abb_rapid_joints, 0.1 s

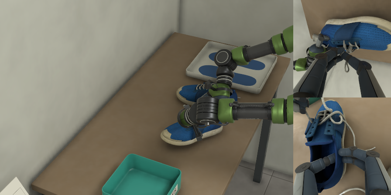R joints -13 13 50 58 -78 11, 500 37 53, 37 56 -74, 82 -57 -2, 0, tips 0 -14 126, 12 1 124, -12 6 129. L joints 11 -7 86 37 -44 -154, 497 138 126, 18 -78 -60, 82 46 -34, 0, tips 0 4 145, 12 -2 147, -12 -3 146. Torso joints 822. Base. Camera 22 1438 1213, 37 -72 -59, -89 -45 -1
T_ROB_R: MoveAbsJ [-13.2,12.7,50.1,57.8,-78.5,11.4], vmax, fine, tool0;
T_ROB_R: g_MoveTo 0.0;
T_ROB_R: Set_thumb [0.0,-13.7,126.1];
T_ROB_R: Set_index [11.5,1.2,124.4];
T_ROB_R: Set_middle [-11.5,5.5,129.1];
T_ROB_L: MoveAbsJ [10.6,-6.6,85.5,37.5,-43.7,-154.3], vmax, fine, tool0;
T_ROB_L: g_MoveTo 0.0;
T_ROB_L: Set_thumb [0.0,3.8,145.3];
T_ROB_L: Set_index [11.5,-2.4,147.3];
T_ROB_L: Set_middle [-11.5,-2.7,146.2];
Set_torso [822.4];
Set_base [0.0,0.0,0.0];

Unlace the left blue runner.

T_ROB_R: MoveAbsJ [-13.7,12.4,48.5,57.6,-75.8,9.0], vmax, fine, tool0;
T_ROB_R: Set_thumb [0.0,-0.2,118.1];
T_ROB_R: Set_index [11.5,-4.6,123.7];
T_ROB_R: Set_middle [-11.5,-4.3,122.6];
T_ROB_L: MoveAbsJ [12.6,-7.6,88.3,39.5,-42.7,-152.8], vmax, fine, tool0;
T_ROB_L: g_MoveTo 0.5;
T_ROB_L: Set_thumb [0.0,-23.6,127.1];
T_ROB_L: Set_index [11.5,20.5,133.7];
T_ROB_L: Set_middle [-11.5,18.2,134.4];
Set_base [0.0,0.2,0.0];
